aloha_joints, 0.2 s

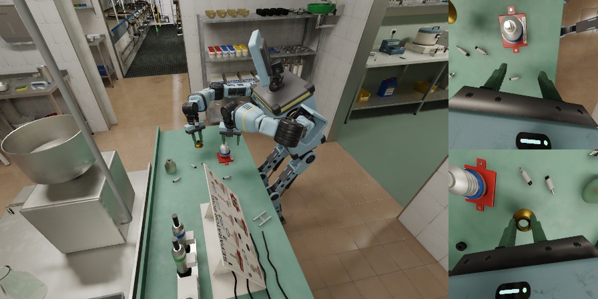R joints 122 7 -90 58 106 -86 124, 592 10 110, -8 23 -97, 95 31 0, 29. L joints 149 43 -108 112 -61 82 -50, 437 166 179, -5 -11 -99, -91 41 0, 66. Torso joints 408. Base. Camera 728 1057 875, -21 -75 -62, -96 29 -2
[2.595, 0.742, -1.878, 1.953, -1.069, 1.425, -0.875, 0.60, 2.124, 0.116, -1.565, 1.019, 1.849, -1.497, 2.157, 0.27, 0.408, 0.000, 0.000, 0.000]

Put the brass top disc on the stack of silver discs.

[2.613, 0.874, -1.881, 1.983, -1.092, 1.508, -0.952, 0.60, 2.165, 0.117, -1.516, 1.140, 1.880, -1.562, 2.135, 0.00, 0.408, 0.000, 0.000, 0.000]
